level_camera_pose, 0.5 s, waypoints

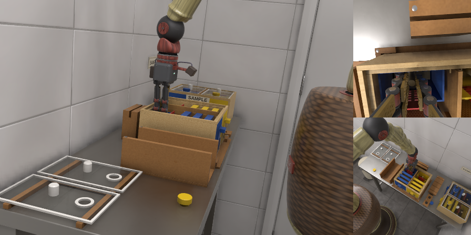R -21 264 1040, -1 100 1, 28 -1 96, 12. Base. Camera 349, 3 24 97, 99 -11 0
R495566510499600501528499596012 B500500500

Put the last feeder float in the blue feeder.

R495566510499600501528499596028
